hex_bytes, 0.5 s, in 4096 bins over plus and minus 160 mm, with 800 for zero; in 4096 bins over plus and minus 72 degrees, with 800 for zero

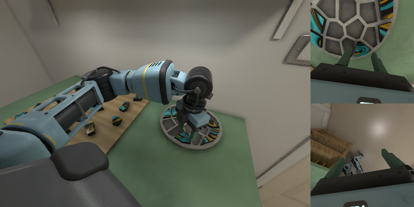R 459 282 -253, -1 100 0, 34 0 -94, 110. L 117 362 288, 0 100 0, 42 0 -91, 57. Base. Head 40 38. Camera 424, 0 61 79, 100 0 0

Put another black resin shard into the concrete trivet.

80080080080080080000049F3CE7178047FA7F37DA800800800800800
